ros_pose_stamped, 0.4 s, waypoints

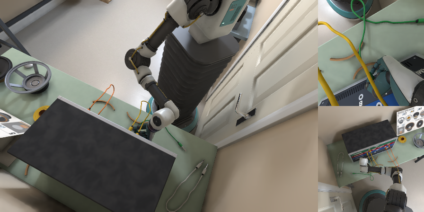R 245 -538 863, -38 -78 -49, 35 37 -86, 2, tips 20 34 107, 19 57 107, 7 46 62, -10 43 56, -22 42 51. Base. Camera 472 -624 1632, -35 31 -88, 47 88 12
pose: {position: {x: 0.2448, y: -0.5378, z: 0.8633}, orientation: {x: -0.255, y: -0.825, z: 0.498, w: 0.074}}
gripper: {position: 0.0023}
thumb: {thumb_x: 0.0200, thumb_y: 0.0339, thumb_z: 0.1071}
index: {index_x: 0.0186, index_y: 0.0568, index_z: 0.1070}
middle: {middle_x: 0.0066, middle_y: 0.0456, middle_z: 0.0623}
ring: {ring_x: -0.0104, ring_y: 0.0427, ring_z: 0.0555}
little: {little_x: -0.0220, little_y: 0.0416, little_z: 0.0505}
base: {forward: 0.0000, left: 0.0000, turn_left: 0.000}

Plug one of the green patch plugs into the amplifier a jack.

pose: {position: {x: 0.2484, y: -0.5372, z: 0.8666}, orientation: {x: -0.194, y: -0.815, z: 0.527, w: 0.145}}
gripper: {position: 0.0000}
thumb: {thumb_x: 0.0203, thumb_y: 0.0457, thumb_z: 0.1012}
index: {index_x: 0.0211, index_y: 0.0458, index_z: 0.1000}
middle: {middle_x: 0.0066, middle_y: 0.0454, middle_z: 0.0616}
ring: {ring_x: -0.0106, ring_y: 0.0427, ring_z: 0.0553}
little: {little_x: -0.0215, little_y: 0.0416, little_z: 0.0507}
base: {forward: -0.0001, left: 0.0000, turn_left: 0.000}
